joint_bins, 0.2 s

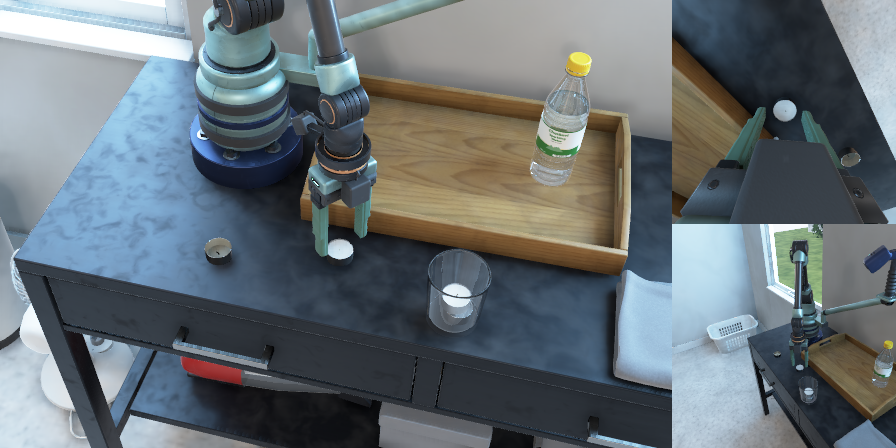R joints -48 13 143 24 0, 179 198 802, 0 0 -100, 74 -67 0, 53. Camera 946 378 1673, -66 -16 -73, -25 97 1

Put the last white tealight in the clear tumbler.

129 140 127 117 127 169
